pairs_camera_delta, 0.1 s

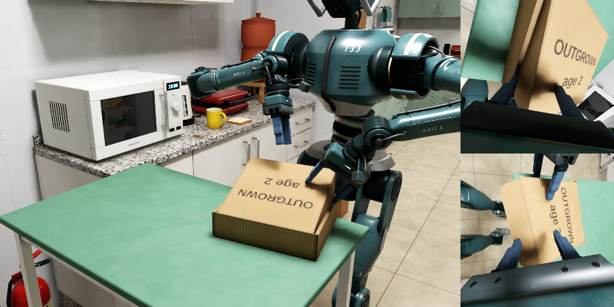R 149 -37 1106, 12 99 -2, -41 3 -91, 64. L 240 91 1025, -45 66 60, -82 -57 2, 76. Base. Camera 528, 0 -95 -32

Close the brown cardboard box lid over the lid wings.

R: position x=+0 y=+0 z=+0 | L: position x=-10 y=+4 z=-9 rotation rx=-0.1 ry=+0.0 rz=+0.0 | base forward=-13 left=+0 turn_left=+0.0
